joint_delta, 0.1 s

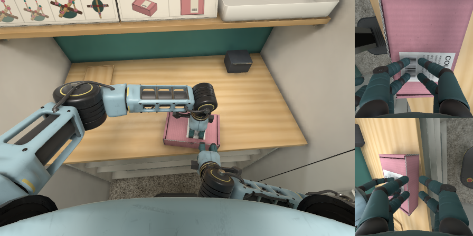R joints 5 37 -73 140 -23 -100 -102, 290 -102 97, 61 -8 -79, -79 9 -61, 19, tips 19 -17 131, 19 17 131, -19 18 131, -19 -17 131. L joints 69 3 -95 84 -113 82 77, 395 -76 79, 4 0 -100, 99 -12 4, 14, tips 19 15 131, 19 -15 131, -19 -15 131, -19 15 131. Torso joints 824. Base. Head 0 60. Camera 119 -1 647, 51 0 -86, 0 -100 0

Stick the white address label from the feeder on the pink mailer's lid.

R500500499501498499500501t500500500i500501500m500500500r500500500 L517507516523515521507500t500500500i500499500m500500500r500500500 B500500500
